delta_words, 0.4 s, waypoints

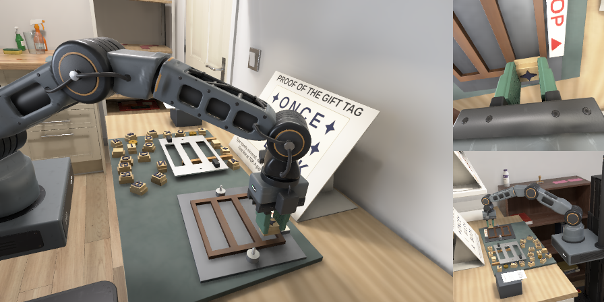R 117 360 418, 0 100 0, 95 0 31, 27. Base. Camera 421, 4 45 89, 100 -8 0

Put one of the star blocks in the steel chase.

R down 16 tipaway 0 close 9 B500500499
